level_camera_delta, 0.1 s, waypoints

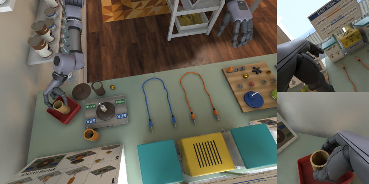R -425 669 244, 18 77 -61, -96 0 -28, 46, tips 15 15 125, 23 76 126, 5 76 126, -12 42 56, -28 39 51. L 358 473 462, -2 92 -39, -19 38 90, 96, tips 15 12 123, 26 -105 124, 5 -106 125, -16 -106 122, -40 -102 103. Base. Camera 740, -4 91 42, 100 4 0

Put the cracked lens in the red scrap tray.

R500501500500499500509t500495500i501506500m500506500r500499503l500499502 L500501500502501500500 B500500500
